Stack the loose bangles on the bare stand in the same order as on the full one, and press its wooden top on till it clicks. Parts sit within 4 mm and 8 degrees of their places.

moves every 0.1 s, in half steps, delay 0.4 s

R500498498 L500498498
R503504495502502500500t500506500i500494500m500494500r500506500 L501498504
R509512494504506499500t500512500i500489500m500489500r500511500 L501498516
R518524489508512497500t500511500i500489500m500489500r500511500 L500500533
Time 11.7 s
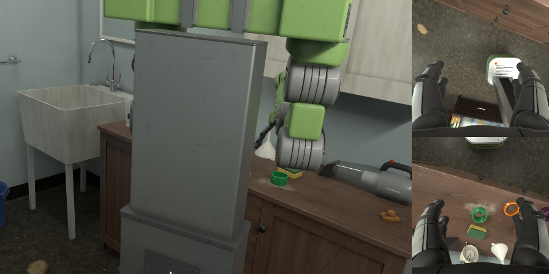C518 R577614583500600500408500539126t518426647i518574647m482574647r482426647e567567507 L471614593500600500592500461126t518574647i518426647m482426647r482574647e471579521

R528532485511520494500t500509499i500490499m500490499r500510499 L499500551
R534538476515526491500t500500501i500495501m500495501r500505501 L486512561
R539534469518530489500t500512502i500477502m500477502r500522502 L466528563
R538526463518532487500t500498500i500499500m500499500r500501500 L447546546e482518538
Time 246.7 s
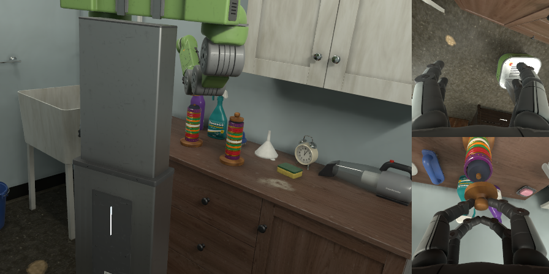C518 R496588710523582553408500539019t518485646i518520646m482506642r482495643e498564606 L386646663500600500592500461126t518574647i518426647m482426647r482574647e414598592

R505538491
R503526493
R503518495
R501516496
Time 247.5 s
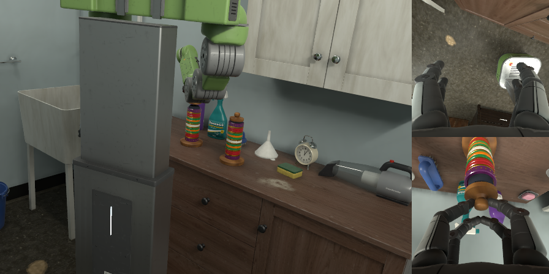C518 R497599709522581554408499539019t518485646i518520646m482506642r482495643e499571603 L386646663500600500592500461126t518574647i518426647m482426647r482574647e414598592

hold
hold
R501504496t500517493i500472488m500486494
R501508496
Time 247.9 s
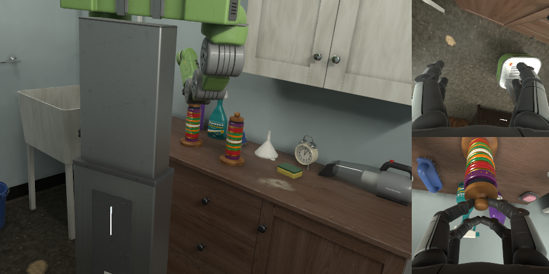C518 R497601709522581554408499539019t518485646i518520646m482506642r482495643e499572603 L386646663500600500592500461126t518574647i518426647m482426647r482574647e414598592

R501514496
R501518496
R501522496
R502526498
R502530498
R502532498
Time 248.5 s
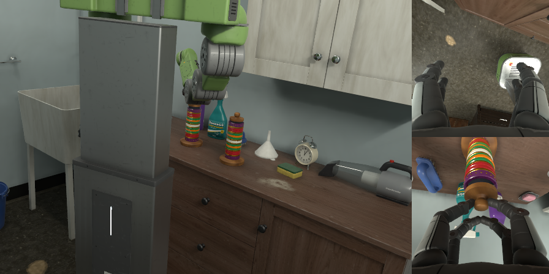C518 R497602709522581554408499539019t518484646i518520646m482506643r482495643e499572603 L386646663500600500592500461126t518574647i518426647m482426647r482574647e414598592

R504534497t501518492i500474489m500486493
hold
hold
R502522498
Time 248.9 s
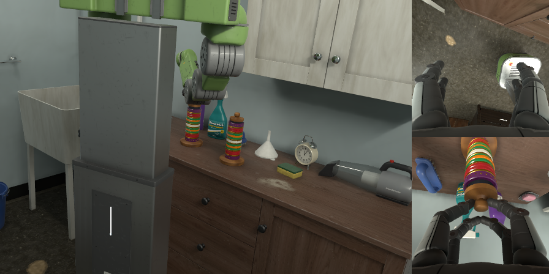C518 R497602709522581555408499539019t518484646i518519646m482506643r482495643e499572603 L386646663500600500592500461126t518574647i518426647m482426647r482574647e414598593

R501512496
R501500496
R501490496
R501488496
hold
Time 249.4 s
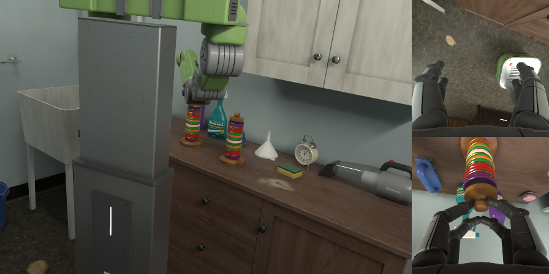C518 R497602709522581554408499539019t518484646i518519646m482506643r482495643e499572603 L386646663500600500592500461126t518574647i518426647m482426647r482574647e414598593

hold
hold
hold
R501494496t500509497i500486496m500493497r500507497
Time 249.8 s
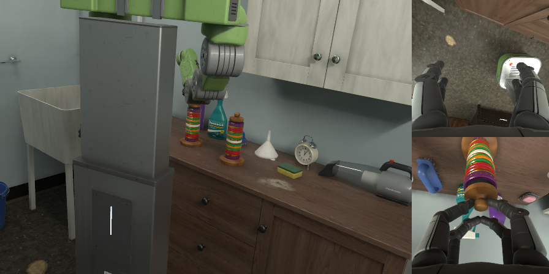C518 R497602709522582553408500539019t519484646i518519646m482506643r482495643e499572603 L386647664500600500592500461126t518574647i518426647m482426647r482574647e414598593

R501496496t499500500i500499500m500499500r500501500
Rt500499500i500501500m500501500r500499500
Rt500499500i500501500m500502500r500499500
R500492490t500498499i500502499r500498499
R497484482t500498500m500502500r500498500
R488472468t500492500i500508500m500513502r500487502
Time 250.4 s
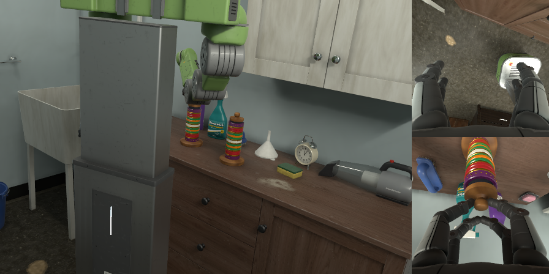C518 R497602709522581554408499539021t519483647i518520647m482506643r482494643e499572603 L386646663500600500592500461126t518574647i518426647m482426647r482574647e414598592

R481464451t500487500i500513500m500521503r500480503
R471458428t500483500i500517500m500525502r500475503
R466456413m500519502r500480502
R466460409t500493500i500506500m500512501
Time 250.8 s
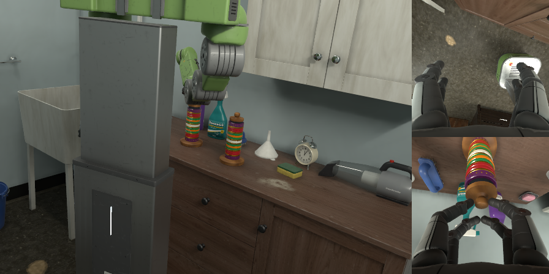C518 R497600708522581554408499539025t518481646i518522646m482508643r482492643e499572602 L386646663500600500592500461126t518574647i518426647m482426647r482574647e414598592

R467466416i500501500m500506500r500494500
R475476439i500499500
R485486462
R495494481r500499500
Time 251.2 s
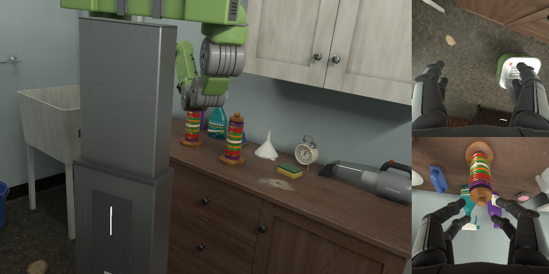C518 R491591695522581554408499539057t518465647i518538647m482532646r482468647e496578596 L386646663500600500592500461126t518574647i518426647m482426647r482574647e414598592

hold
hold
hold
hold
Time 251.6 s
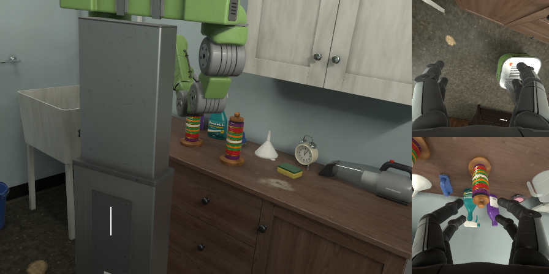C518 R486586682522581554408499539061t518462647i518539647m482538647r482463647e493581590 L386646663500600500592500461126t518574647i518426647m482426647r482574647e414598593

hold
hold
hold
hold
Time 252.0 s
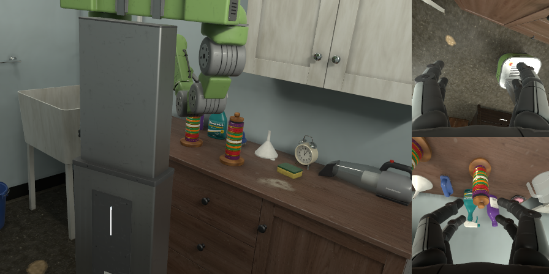C518 R485586682522581554408499539060t518462647i518539647m482538646r482462647e493581590 L386646663500600500592500461126t518574647i518426647m482426647r482574647e414598593

hold
hold
hold
hold
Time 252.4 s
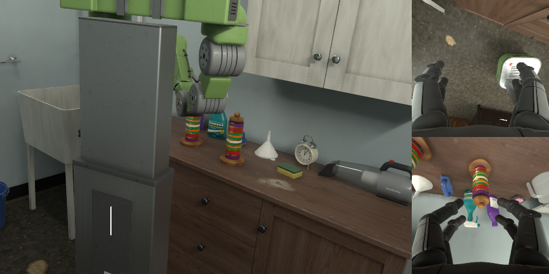C518 R485586682522581554408499539060t518462647i518539647m482538646r482462647e493581590 L386646663500600500592500461126t518574647i518426647m482426647r482574647e414598593

hold
hold
hold
hold
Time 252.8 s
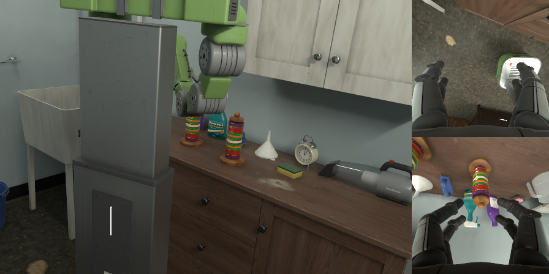C518 R485586682522581554408499539060t518462647i518539647m482538646r482462647e493581590 L386646663500600500592500461126t518574647i518426647m482426647r482574647e414598593

done
